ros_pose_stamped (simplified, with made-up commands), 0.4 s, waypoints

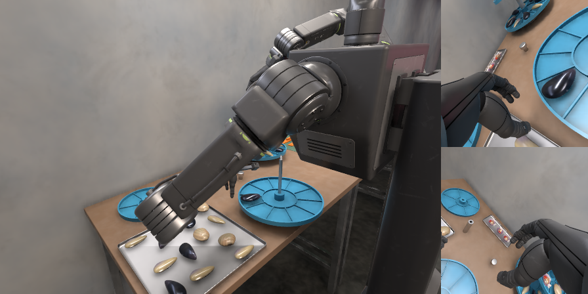R 414 -120 413, 0 0 -100, 98 17 0, 49, tips 13 9 104, 20 70 105, 5 70 105, -8 34 55, -18 33 50. L 403 43 110, 0 0 -100, -84 54 0, 41, tips 13 -13 105, 20 -66 105, 5 -66 105, -8 -34 54, -18 -33 49. Base. Camera -157 557 566, 71 -61 -35, -66 -75 -5
right_pose: {position: {x: 0.4135, y: -0.1199, z: 0.4126}, orientation: {x: 0.642, y: 0.766, z: 0.001, w: 0.000}}
right_gripper: {position: 0.0489}
right_thumb: {thumb_x: 0.0126, thumb_y: 0.0085, thumb_z: 0.1043}
right_index: {index_x: 0.0200, index_y: 0.0700, index_z: 0.1050}
right_middle: {middle_x: 0.0054, middle_y: 0.0701, middle_z: 0.1052}
right_ring: {ring_x: -0.0084, ring_y: 0.0339, ring_z: 0.0551}
right_little: {little_x: -0.0180, little_y: 0.0327, little_z: 0.0498}
left_pose: {position: {x: 0.4026, y: 0.0433, z: 0.1101}, orientation: {x: -0.478, y: 0.878, z: -0.001, w: 0.002}}
left_gripper: {position: 0.0409}
left_thumb: {thumb_x: 0.0128, thumb_y: -0.0126, thumb_z: 0.1045}
left_index: {index_x: 0.0202, index_y: -0.0660, index_z: 0.1054}
left_middle: {middle_x: 0.0051, middle_y: -0.0662, middle_z: 0.1052}
left_ring: {ring_x: -0.0080, ring_y: -0.0344, ring_z: 0.0545}
left_little: {little_x: -0.0182, little_y: -0.0332, little_z: 0.0490}
base: {forward: 0.0000, left: 0.0000, turn_left: 0.000}

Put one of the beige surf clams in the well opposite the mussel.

right_pose: {position: {x: 0.4135, y: -0.1192, z: 0.4128}, orientation: {x: 0.642, y: 0.766, z: 0.000, w: 0.001}}
right_gripper: {position: 0.0493}
right_thumb: {thumb_x: 0.0128, thumb_y: 0.0087, thumb_z: 0.1042}
right_index: {index_x: 0.0200, index_y: 0.0702, index_z: 0.1050}
right_middle: {middle_x: 0.0054, middle_y: 0.0703, middle_z: 0.1052}
right_ring: {ring_x: -0.0084, ring_y: 0.0338, ring_z: 0.0552}
right_little: {little_x: -0.0178, little_y: 0.0327, little_z: 0.0499}
left_pose: {position: {x: 0.4588, y: 0.2021, z: 0.0964}, orientation: {x: -0.560, y: 0.828, z: -0.002, w: -0.001}}
left_gripper: {position: 0.0410}
left_thumb: {thumb_x: 0.0126, thumb_y: -0.0121, thumb_z: 0.1047}
left_index: {index_x: 0.0202, index_y: -0.0658, index_z: 0.1054}
left_middle: {middle_x: 0.0051, middle_y: -0.0663, middle_z: 0.1052}
left_ring: {ring_x: -0.0080, ring_y: -0.0341, ring_z: 0.0550}
left_little: {little_x: -0.0180, little_y: -0.0331, little_z: 0.0492}
